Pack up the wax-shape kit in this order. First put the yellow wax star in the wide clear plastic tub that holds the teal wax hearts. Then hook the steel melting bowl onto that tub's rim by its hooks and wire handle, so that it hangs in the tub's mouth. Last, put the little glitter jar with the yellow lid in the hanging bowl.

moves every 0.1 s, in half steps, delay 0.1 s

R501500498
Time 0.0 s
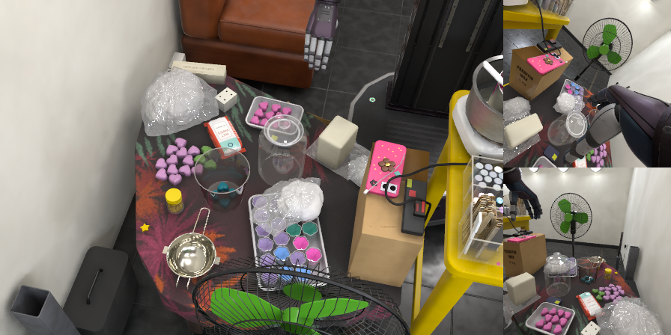C555 R540741502500600500479500402081t513490603i518589604m503590605r489590602l476588586e546707591

hold
Ri501500500r500491501l500498501
Rm501500500r500464495l502480506
Ri502500500m502500500r502446473l505455497
Rr502456456l506448473
Rl503467461
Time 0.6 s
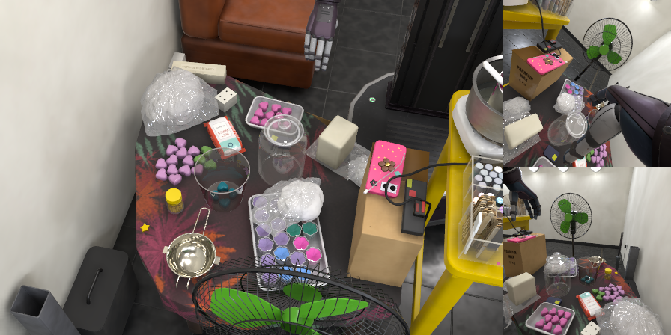C555 R540741502500600500479500402081t513490603i519589604m505590605r490543588l479554589e546707591

Rl502489470
Rl500500486
Rt500501500i500499500m500499500r500501495l501501495
R492500485t500512501i500485501m500488500r500501496e492510485
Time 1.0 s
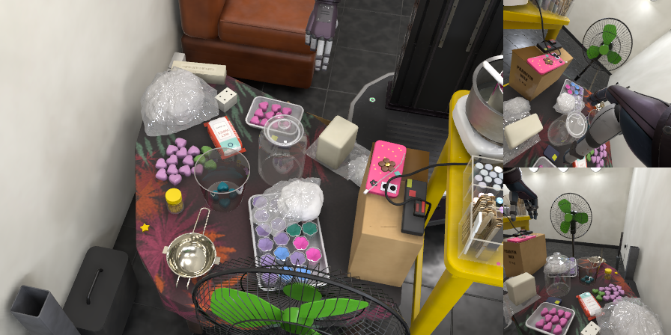C555 R540741502500600500479500402081t513489603i520589604m505590605r491533559l482532552e546707591

R476500462e476522458
R471500458t500514501i500487500m500488500
R483498474t500512500i500489500m500488500
R497498492t500513500i500488500m500488500
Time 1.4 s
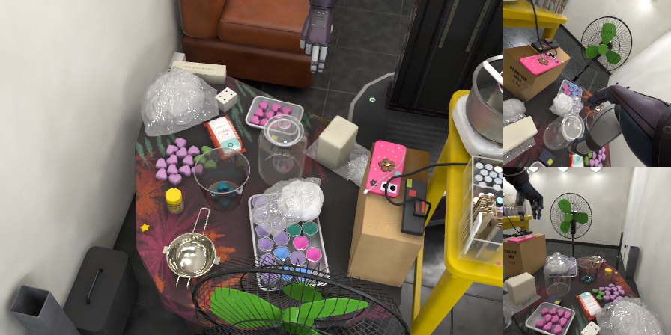C555 R535741496500600500479500402059t513503605i520573605m505576605r491534556l482533550e541709584

Rt500513500i500488500m500488500
Rt500511500i500495500m500488500
Rt500505500i500495500m500495500
Rt500503500m500495500
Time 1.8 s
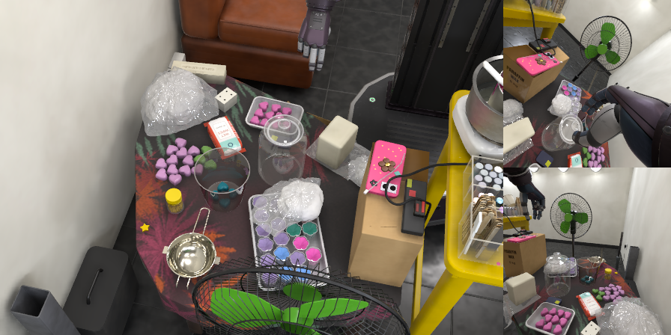C555 R535741496500600500479500402031t513518605i520561605m505561606r491534556l482533550e541709584

R503500499t500503499m500497499
Rt501519495i499491498m500490497r500500498l500500498
R504500497t501508498i500495499m500496499r500500499l500500499
Rt502517495i499491498m500492498r500500498l500500498
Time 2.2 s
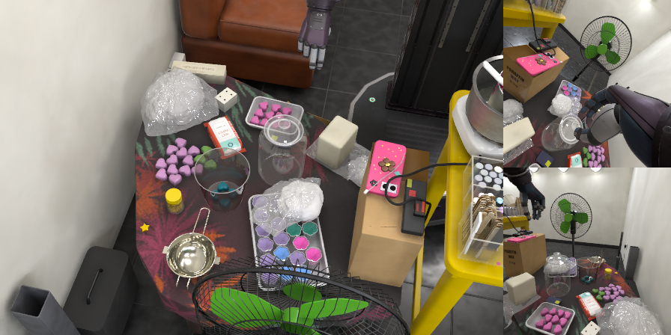C555 R535741496500600500479500402014t513528603i519554605m505554604r491534555l482533549e541709584

Rt499490503i501505501m500505502r500500501l500500501
hold
hold
R497498496499502502500
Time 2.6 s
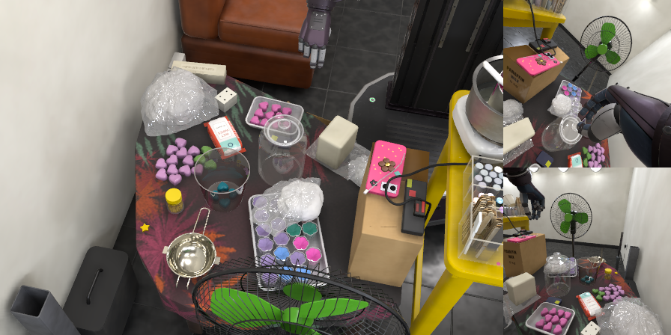C555 R536741495500600500479500402021t513524604i520557605m505557605r491534555l482533550e541709584

R488496492496504503500
R476492486492508503500
R463486480487512505500e508522493
R448480475481516507500e510532487
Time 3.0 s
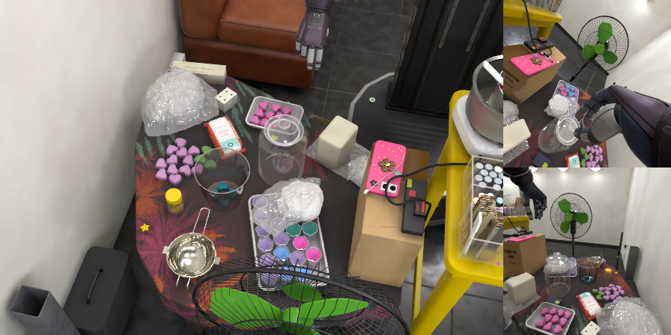C555 R532740494498600496475496403025t512521605i520558605m505558605r491534556l482533550e541711583

R436476472479520508500e510536483
R421472472474524508500e510538478
R412470472472528509500e513544473
R401466476467532509500e513550467
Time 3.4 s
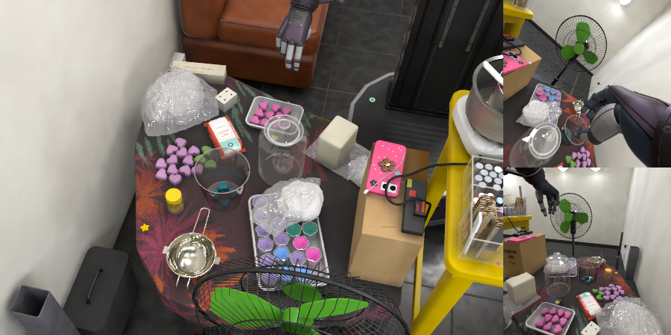C555 R518735488492598481462480410025t512521605i520558605m505558605r491534556l482533550e543719579

R395464479465536508500e513552458
R388466485463538507500e514554447
R384470488462540506500e516556437
R384478492463540504500e517554426
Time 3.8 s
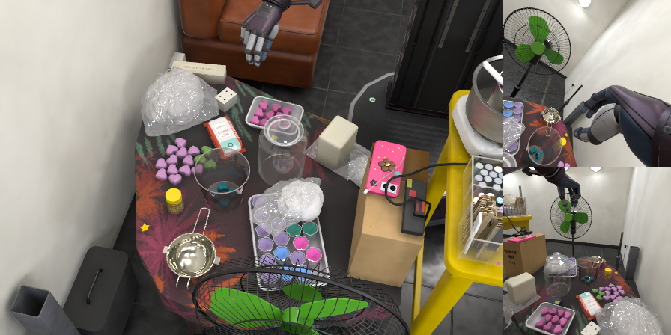C555 R496728484481590462444458429025t512520605i520558605m505558605r491534556l482533550e546729569

R390488495462542500500e516552415
R395500493464542496500e517548402
R403512485466540493500e516540390
R415522473467536491500e516530382
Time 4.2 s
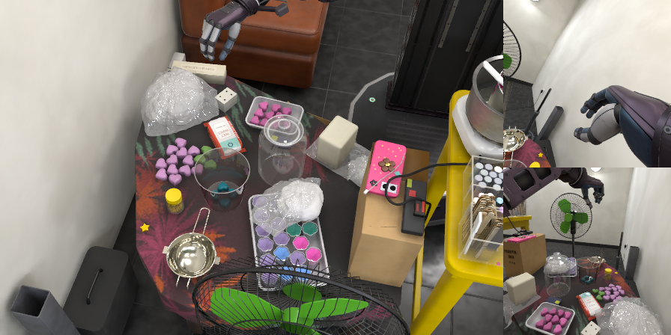C555 R473726483469579448427445459025t512520605i520558605m505558605r491534556l482533550e548738550

R428532460468534487500e518518372
R443536442470530484500e518504367
R454536430475526484500e516488362
R460534426480526482500e515474364
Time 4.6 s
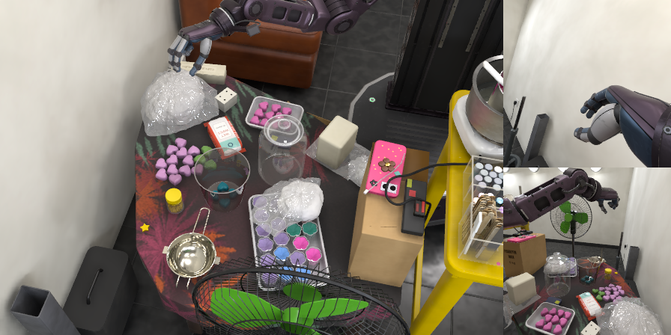C555 R459732474465570438416447488025t512520605i520558605m505558605r491534556l482533550e551739525

R462530436488530483500e511456368
R464530454498534481500e509442376
R470536470506534478500e505432390
R483540481512528475500e502426406
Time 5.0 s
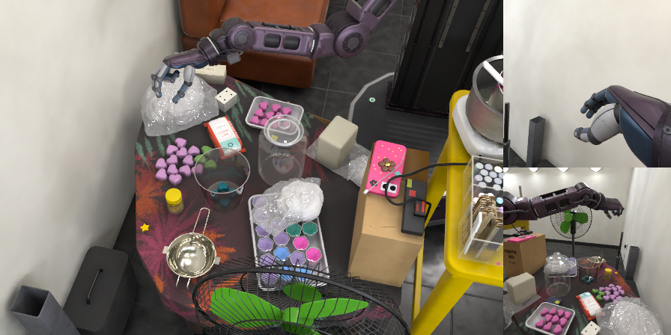C555 R450739462461571441410458509025t512520605i520558605m505558605r491534556l482533550e552729501

R499542479516522475500e500426420
R514540469519514474500e503426433
R528532455518506475500e500426443
R538522438517498477500e501426450
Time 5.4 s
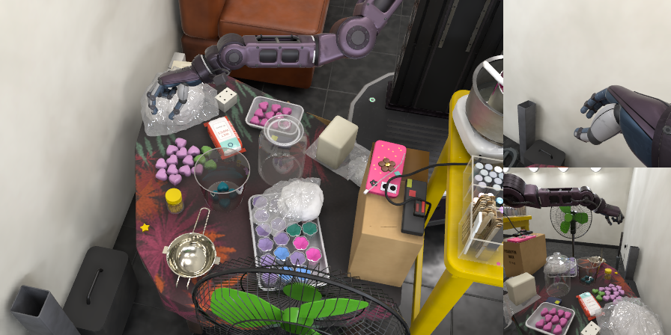C555 R450748457468582453405473517025t512520605i520558605m505558605r491534556l482533550e553715487

R545508428516490481500e503428457
R550494417512484484500e502430463
R552480414510482487500e503432470
R552468414508480493500e505438476
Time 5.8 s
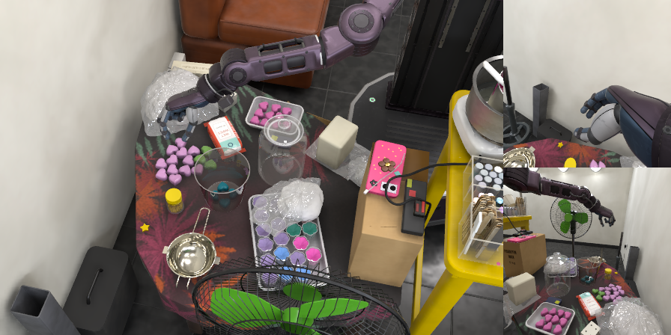C555 R459750442483590459402484508025t512520605i520558605m505558605r491534556l482533550e553701479

R549460419506478496500e505444480
R547454423504478497500e503448484
R542452429503480499500e501454489
R537452440502482501500e500460491
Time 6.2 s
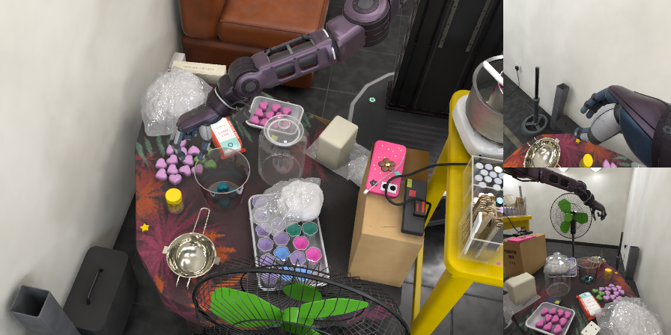C555 R468743427490591461401487495025t512520605i520558605m505558605r491534556l482533550e554692476

R531456453501486503500e506468492
R524464463498488504500e503476495
R519472474499492502500e499480497
R512480484499494502500e498488499
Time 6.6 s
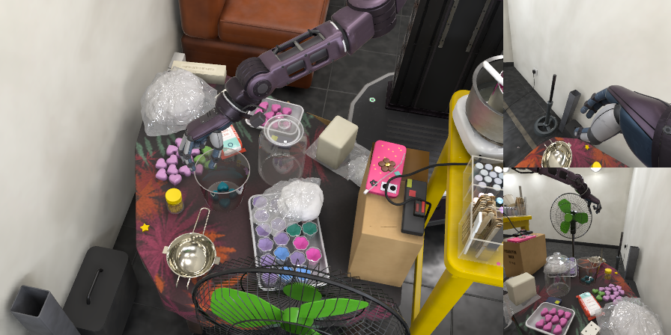C555 R474734416493591460402485483025t512520605i520558605m505558605r491534556l482533550e555684474

R507490494
hold
hold
hold
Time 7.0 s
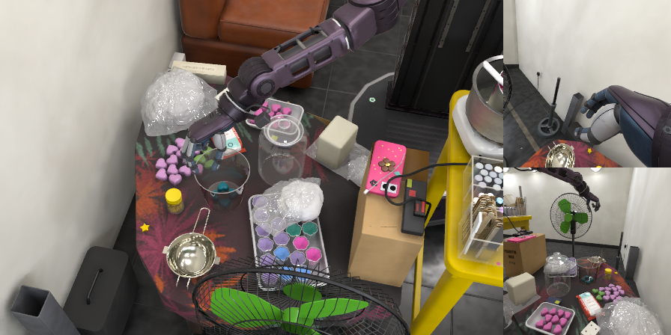C555 R475733414493591460403485482025t512520605i520558605m505558605r491534556l482533550e556684474

hold
R503496504
R502496505
hold
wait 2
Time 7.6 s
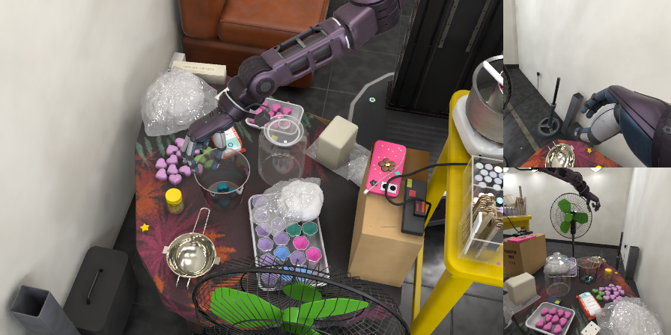C555 R475732414493591460403485482025t512520605i520558605m505558605r491534556l482533550e556683473

hold
R504504502
R504514502e497516501
R502524501e497528501
R502532501e498536499
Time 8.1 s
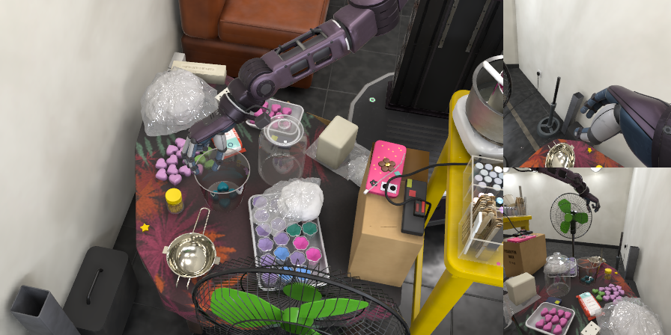C555 R475735414493591460403485482025t512520605i520558605m505558605r491534556l482533550e556686473

R502540501e498544499
R502548501e497552501
R501556503e496558503
R501556503e496558503
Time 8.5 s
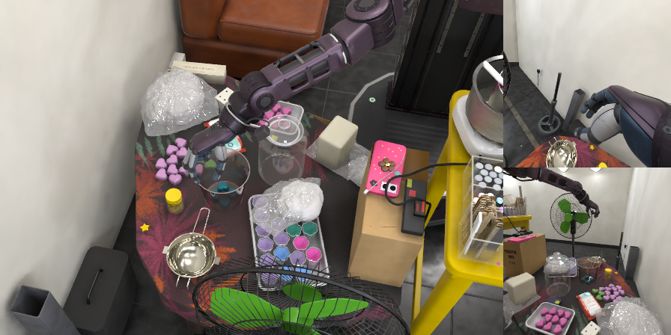C555 R475745414493591460403485482025t512520605i520558605m505558605r491534556l482533550e556696473

R504552502e497554501
R504544502e497546501
R504536502e500540500
R501538503e497542501
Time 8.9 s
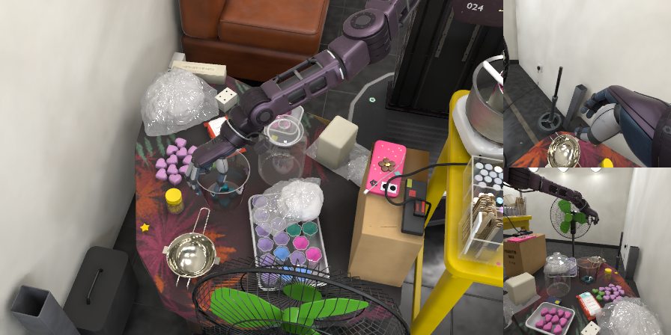C555 R475755414493591460403485482025t512520605i520558605m505558605r491534556l482533550e556705474

R502540501e497546501
R502542501e497546501
R502542501e497546501
R501544503e497548501
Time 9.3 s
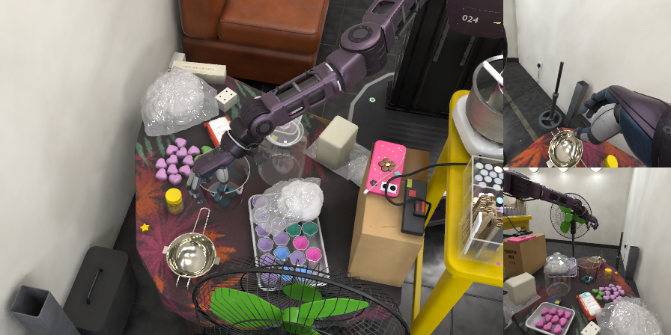C555 R475764414493591460403485482025t512520605i520558605m505558605r491534556l482533550e556714474

R501546503e499548502
R503546504e498548499
R504542502e498546499
R502536501e499540502
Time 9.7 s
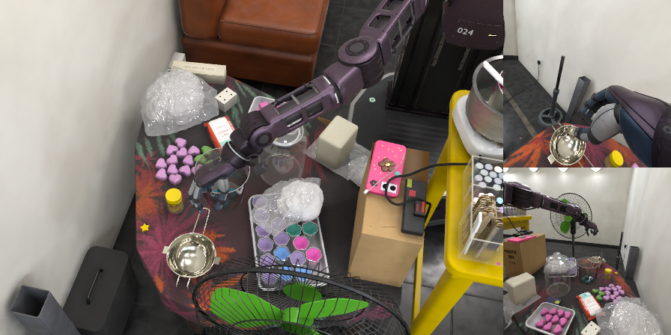C555 R475774415493591460403485482025t512520605i520558605m505558605r491534556l482533550e556724474

R502540501e497544501
R502544501e497548501
R502544501e499548502
R502538501e499544502
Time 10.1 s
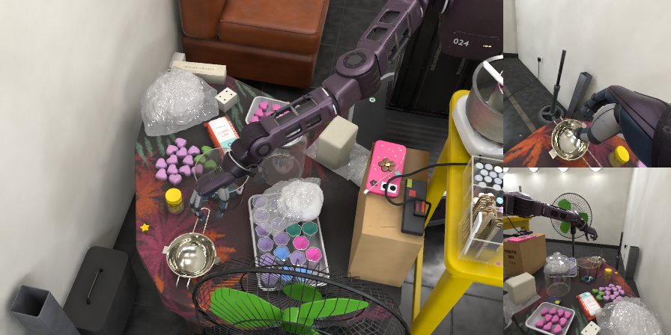C555 R475782414493591460403485482025t512520605i520558605m505558605r491534556l482533550e556733474

R501534503e499538502
R502534501e499536502
R502536501e497540501
R502536501e499540502
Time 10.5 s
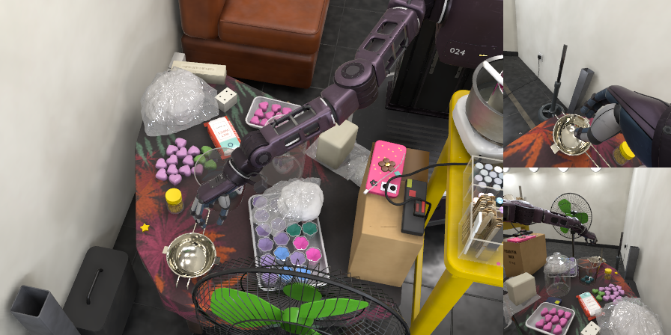C555 R475789414493591460403485482025t512520605i520558605m505558605r491534556l482533550e556738474

R501534503e500536500
R502532501e501536498
R502530501e501536498
R502522501e500526500
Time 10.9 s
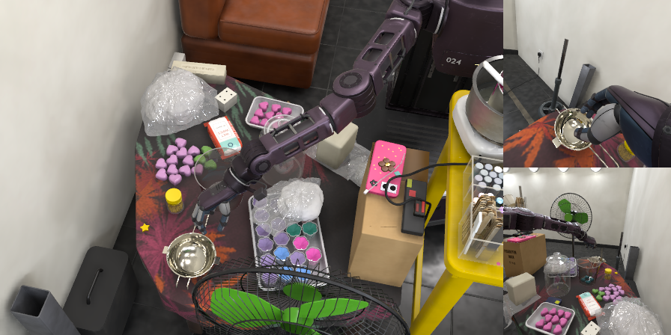C555 R475796414493591460403485482025t512520605i520558605m505558605r491534556l482533550e556746474

R502510501e502518501
Re502510501
hold
hold
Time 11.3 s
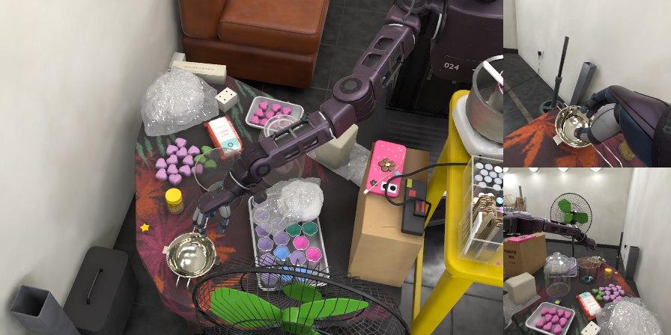C555 R475799414493591460403485482025t512520605i520558605m505558605r491534556l482533550e556750473

hold
R502502501
R502514501e496512503
R501530503e499530502
R501546503e497546501
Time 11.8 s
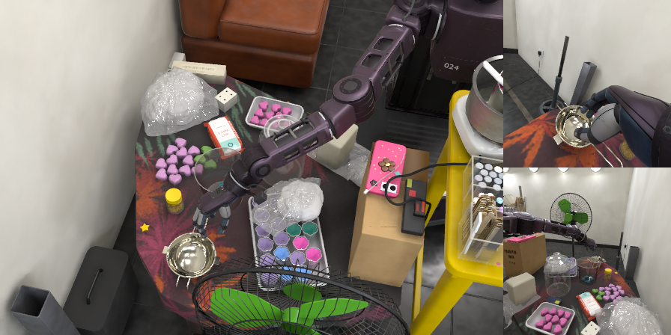C555 R475801414493591460403485482025t512520605i520558605m505558605r491534556l482533550e556753473

R502552501e497554501
R502550501e499552502
R502540501e500546500
R502524501e501532498
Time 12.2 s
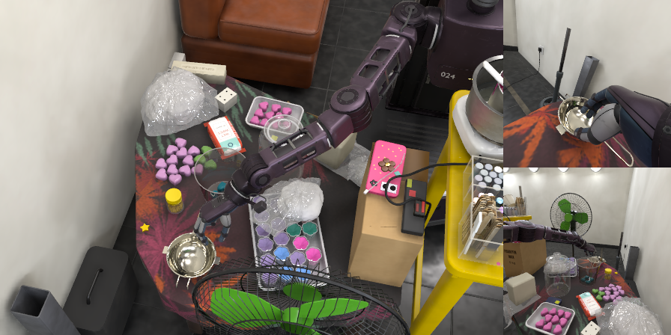C555 R475811415493591460403485482025t512520605i520558605m505558605r491534556l482533550e556763473

Re498512499
hold
hold
hold
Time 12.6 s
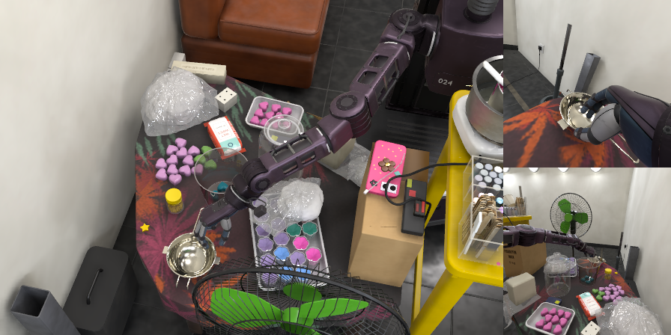C555 R475813414493591460403485482025t512520605i520558605m505558605r491534556l482533550e556764473

hold
R499520493498500510500
R498542486496498518500
R499552488497498516500
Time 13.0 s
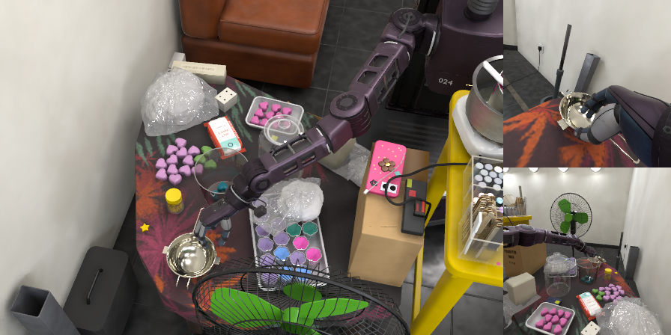C555 R475816413490591459404481482025t512520605i520558605m505558605r491534556l482533550e556768474

R500542496
R502522501
R501508503
hold
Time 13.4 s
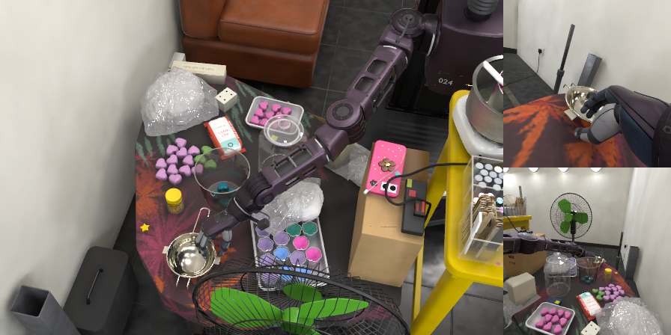C555 R475823412485590458405476481025t512520605i520558605m505558605r491534556l482533550e555774476

Rt500508500i500495500m500494500
hold
Ri500495500m500494500
Rt500507500i500495500m500494500
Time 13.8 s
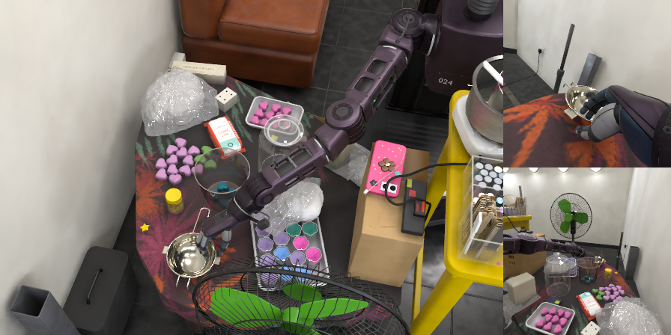C555 R475823412485590458405476481014t512527605i520554605m505553606r491534556l482533550e555774476

Rt500506500i500495500m500494500
Rt500506500i500495500m500494500
Ri500495500m500494500
Rt500500499i500495500m500495499
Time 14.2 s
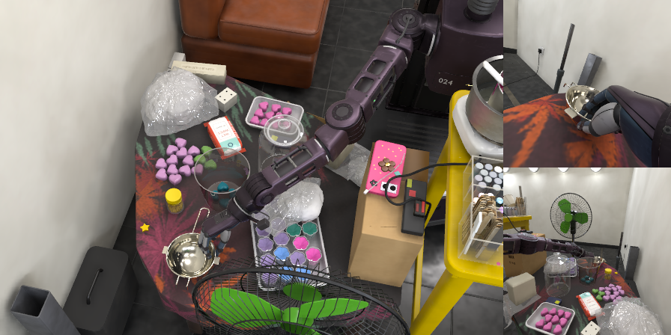C555 R475823412485590458405476481003t512532605i520549605m505547606r491534556l482533550e555774476

Rt500504499i499498500m500498499
Rt501510497i499498499m500497498r500500499l500500499
Rt501513496r500500497l500500498
Ri499497498
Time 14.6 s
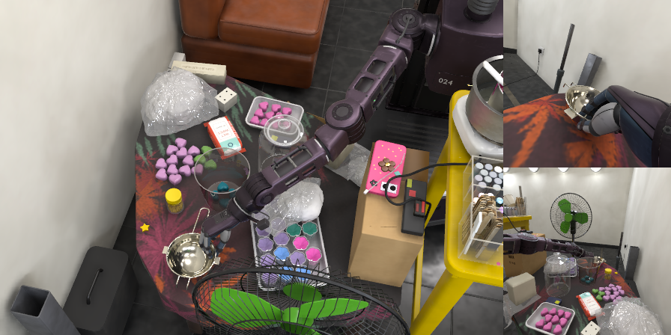C555 R475823412485590458405476481000t513533605i520547606m506545606r491534555l482533550e555774476

Rt501509497m499496498l501500498
Rr500500498l501501498
Rm499495498r500500498
hold
Rr500501498l500500498
hold
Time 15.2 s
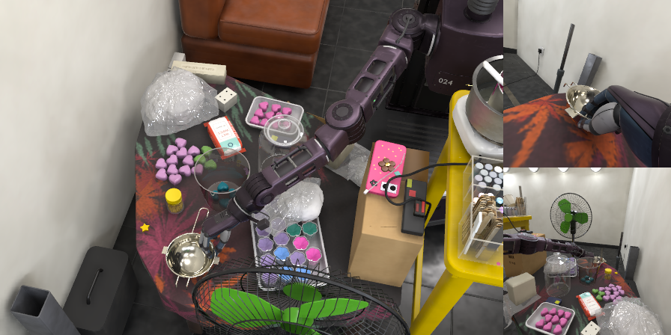C555 R475823412485590458405476481000t513534605i520547605m505546606r492534550l482534546e555774476

R500496500
hold
hold
hold
R505496503510490502500t500509497m500495497r500501499
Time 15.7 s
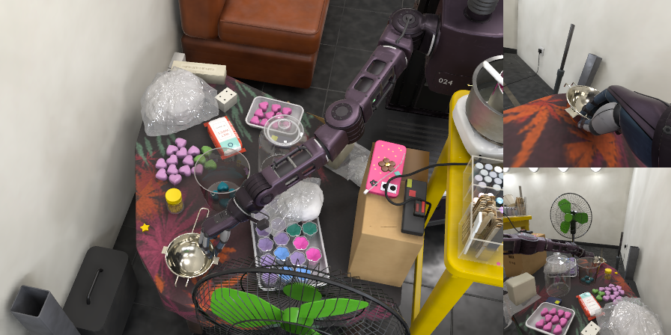C555 R474823412486590458405476481000t513534605i520547605m505546606r492534550l482534545e554774476

R506494505520480505500
R508492506524474509500l500501499
R510494507524472509500
R511496505520470509500r500500499
